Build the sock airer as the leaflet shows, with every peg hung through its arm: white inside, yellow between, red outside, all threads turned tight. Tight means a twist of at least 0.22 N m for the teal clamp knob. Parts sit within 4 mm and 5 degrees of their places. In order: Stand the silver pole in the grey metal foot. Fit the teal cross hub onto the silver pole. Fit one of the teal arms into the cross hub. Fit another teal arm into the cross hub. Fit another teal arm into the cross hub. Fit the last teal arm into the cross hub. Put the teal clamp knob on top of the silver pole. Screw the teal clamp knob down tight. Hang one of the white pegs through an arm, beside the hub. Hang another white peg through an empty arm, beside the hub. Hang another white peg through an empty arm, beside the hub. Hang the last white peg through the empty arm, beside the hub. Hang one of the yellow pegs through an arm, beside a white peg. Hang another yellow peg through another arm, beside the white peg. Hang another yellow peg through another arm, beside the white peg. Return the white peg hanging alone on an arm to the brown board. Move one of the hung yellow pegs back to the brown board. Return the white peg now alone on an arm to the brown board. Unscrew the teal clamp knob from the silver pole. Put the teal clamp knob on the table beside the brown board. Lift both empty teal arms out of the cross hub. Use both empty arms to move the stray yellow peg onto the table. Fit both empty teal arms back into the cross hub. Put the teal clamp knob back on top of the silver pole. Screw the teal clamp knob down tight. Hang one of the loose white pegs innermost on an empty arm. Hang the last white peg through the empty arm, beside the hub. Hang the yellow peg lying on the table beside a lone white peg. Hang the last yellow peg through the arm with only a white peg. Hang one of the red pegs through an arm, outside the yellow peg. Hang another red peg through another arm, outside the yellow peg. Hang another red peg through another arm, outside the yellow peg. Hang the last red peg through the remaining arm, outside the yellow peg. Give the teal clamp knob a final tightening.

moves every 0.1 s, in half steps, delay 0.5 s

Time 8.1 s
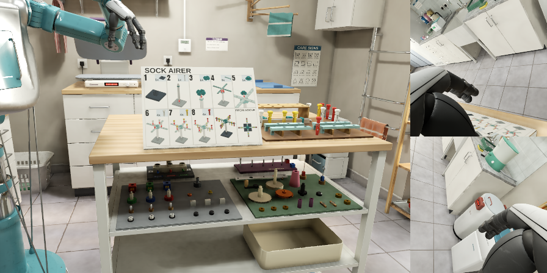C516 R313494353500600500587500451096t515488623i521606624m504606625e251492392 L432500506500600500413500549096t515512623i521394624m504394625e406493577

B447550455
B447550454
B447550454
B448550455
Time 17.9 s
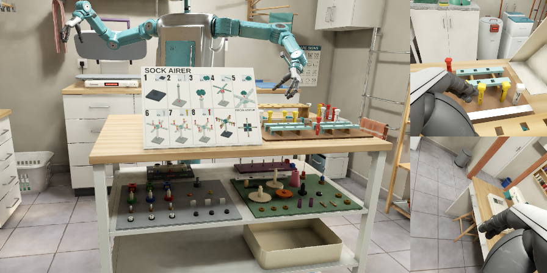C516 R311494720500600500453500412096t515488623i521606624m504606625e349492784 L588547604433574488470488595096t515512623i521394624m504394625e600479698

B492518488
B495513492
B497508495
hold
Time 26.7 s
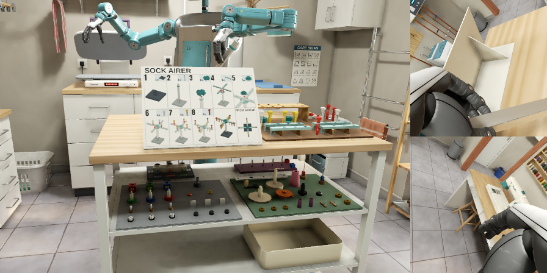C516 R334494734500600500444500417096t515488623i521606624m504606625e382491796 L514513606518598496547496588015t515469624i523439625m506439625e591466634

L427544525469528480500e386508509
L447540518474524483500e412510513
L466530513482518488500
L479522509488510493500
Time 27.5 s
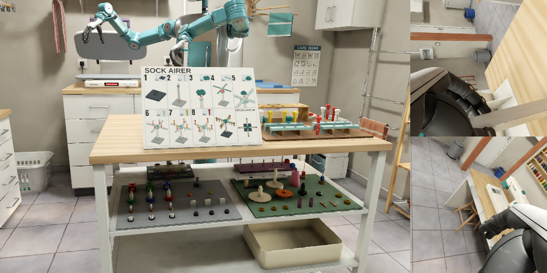C516 R334494734500600500444500417096t515488623i521606624m504606625e382492796 L473522616542571444579501561015t515469624i524440625m506438625e530461622

hold
L499508498
L499514498
L499516498
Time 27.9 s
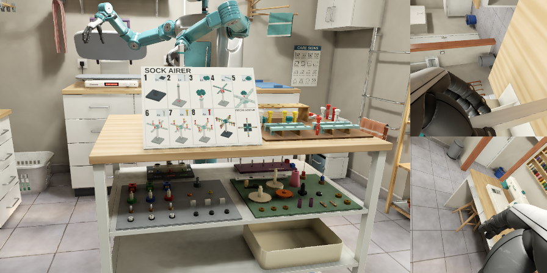C516 R334494734500600500444500417096t515488623i521606624m504606625e382492796 L470525617541567438582502557015t515469624i524440625m506438625e526463623

L500512500
L500510500
L500508500
L500508500
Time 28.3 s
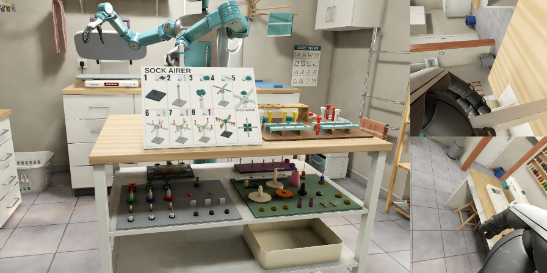C516 R334494734500600500444500417096t515488623i521606624m504606625e382492796 L470526617541567438582501557015t515469624i524440625m506438625e526463623

L500508500
hold
hold
hold
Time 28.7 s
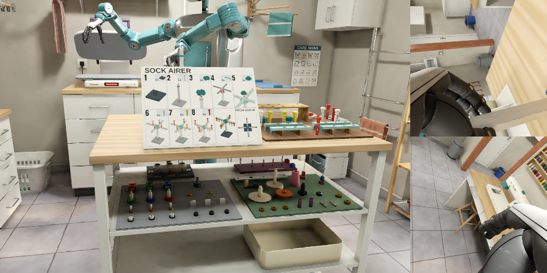C516 R334494734500600500444500417096t515488623i521606624m504606625e382492796 L470529617541567439582501557015t515469624i524440625m506438625e525465623

L500512500
L500524500
L500532500
L498534501
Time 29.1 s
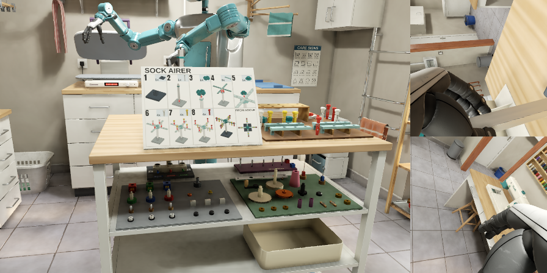C516 R334494734500600500444500417096t515488623i521606624m504606625e382492796 L470530617541567439582501557015t515469624i524440625m506438625e525466623

L501528502
L500518500
L500510500
hold
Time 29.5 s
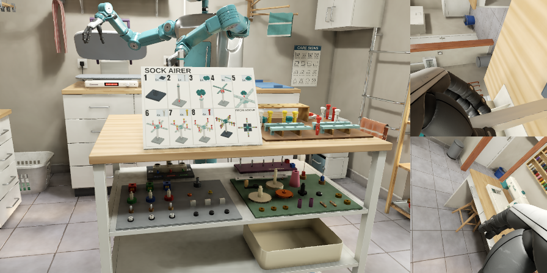C516 R334494734500600500444500417096t515488623i521606624m504606625e382492796 L470533617541567439582501557015t515469624i524440625m506438625e524468623

hold
hold
Lt502490497i499505498m500505498
Lt501500500i500500501m500501500
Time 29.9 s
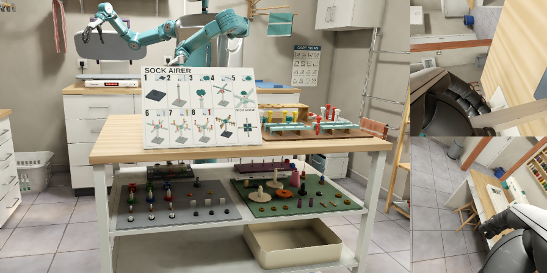C516 R334494734500600500444500417096t515488623i521606624m504606625e382492796 L470538617541567438582501557015t515469624i524440625m506438625e523472623

Lt500501500i500499500m500499500
Lt500501500i500498500m500498500
Lt500501500m500497500
Lt500502500i500497500m500497500
Lt500505500i500494500m500495500
Lt500504500
Lt500502500
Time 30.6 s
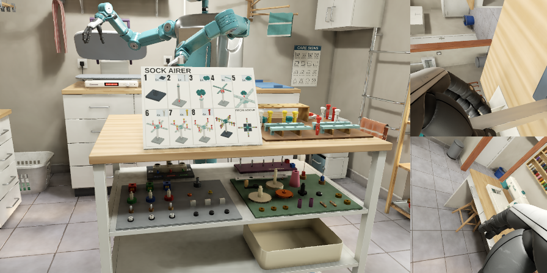C516 R334494734500600500444500417096t515488623i521606624m504606625e382492796 L469539617541567438582501557018t515471624i524439626m507437625e523472623

hold
hold
hold
hold
L490500514e481496508
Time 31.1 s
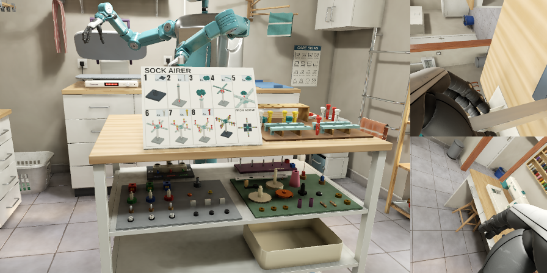C516 R334494734500600500444500417096t515488623i521606624m504606625e382492796 L469539617541567439582501557027t515475624i524433625m507432625e523472623

L477500527502498499500
L452498525512494499500
L433496508524486501500
L429492470539476505500
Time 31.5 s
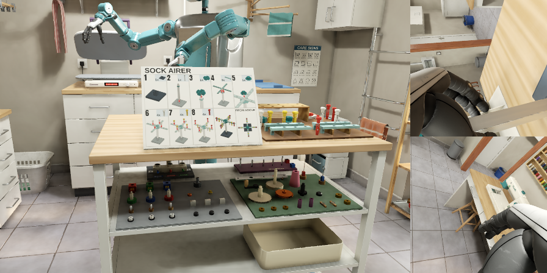C516 R334494734500600500444500417096t515488623i521606624m504606625e382492796 L469539617541567439582501557029t515475624i524432625m507431625e523472623

L441490436551468512500
L468490420556462523500
L498494422554460531500e553508479
L529496428550458539500
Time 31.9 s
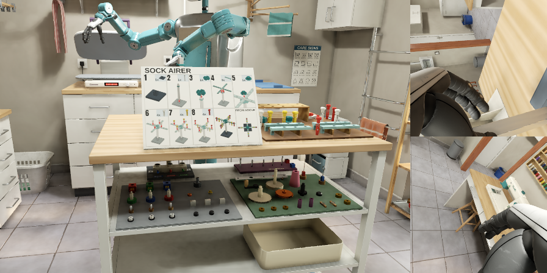C516 R334494734500600500444500417096t515488623i521606624m504606625e382492796 L465539621543569442581499558029t515475624i524432625m507431625e518472625

L550498435546456544500
L571502438541454547500
L584504442536454550500
L590506447533454553500e645524501
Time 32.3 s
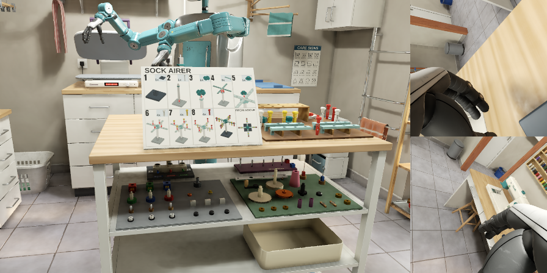C516 R334494734500600500444500417096t515488623i521606624m504606625e382492796 L453538612546586478567483572029t515475624i524432625m507431625e517474625

L592506450530454555500
L593510455523454557500
L594514461517454558500
L594518471510454561500
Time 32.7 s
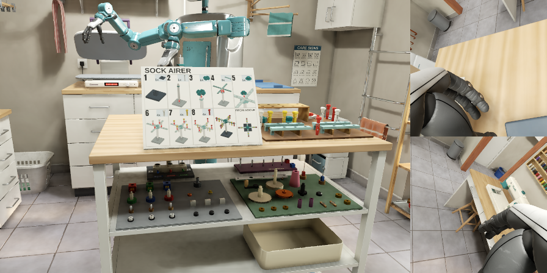C516 R334494734500600500444500417096t515488623i521606624m504606625e382492796 L461538600517596521549473583029t515475624i524432625m507431625e537478620

L588520480501456559500
L567518492496468544500
L543512500495480528500
L531510503493486519500
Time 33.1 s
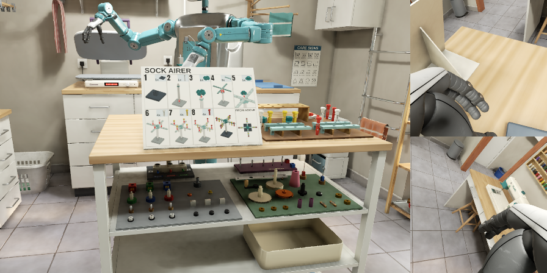C516 R334494734500600500444500417096t515488623i521606624m504606625e382492796 L478539590470587538531471591029t515475624i524432625m507431625e568484623

L531512503493486519500
L532512505493486519500
L532512508493486519500
L532510508494488516500
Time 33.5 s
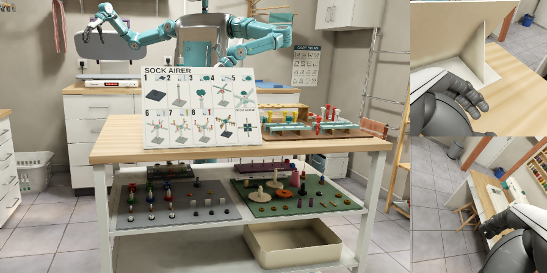C516 R334494734500600500444500417096t515488623i521606624m504606625e382492796 L494542585429566525513477596029t515475624i524432625m507431625e590486635

L533508509495488511500
L534508508496488508500
L536508510497488509500
L536508510495488511500
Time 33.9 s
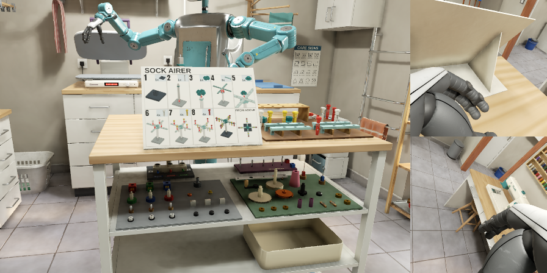C516 R334494734500600500444500417096t515488623i521606624m504606625e382492796 L501544585418556514506484598029t515475624i524432625m507431625e597487640

L536508507494488509500
L537508509494486509500
L556508515495480511500
L583512524493474512500
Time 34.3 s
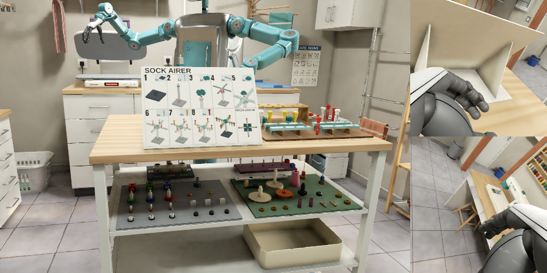C516 R334494734500600500444500417096t515488623i521606624m504606625e382492796 L507545587413549505499488599029t515475624i524432625m507431625e602491647

L604514529491468511500
L614514534489466509500
L613512535491466508500
L604512534491468508500
